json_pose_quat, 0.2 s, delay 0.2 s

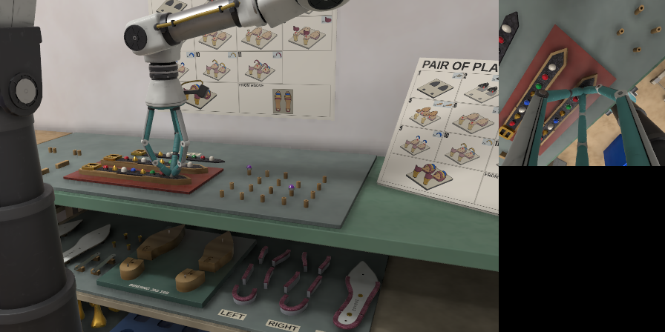R 395 -33 44, 1 1 -100, -99 -17 -1, 0, tips 0 -3 197, 7 5 199, -6 5 198. Base. Camera -457 -575 361, 88 37 -30, 38 -93 -3
{"arm": {"position": [0.395, -0.033, 0.044], "rotation": [0.006, -0.764, 0.646, -0.003], "gripper": 0.000, "thumb": [0.000, -0.003, 0.197], "index": [0.007, 0.005, 0.199], "middle": [-0.006, 0.005, 0.198]}, "base": [0.000, 0.000, 0.000]}

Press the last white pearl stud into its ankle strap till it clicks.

{"arm": {"position": [0.393, -0.034, 0.029], "rotation": [0.001, -0.763, 0.646, 0.000], "gripper": 0.007, "thumb": [0.000, -0.004, 0.202], "index": [-0.009, -0.009, 0.192], "middle": [0.008, -0.009, 0.193]}}
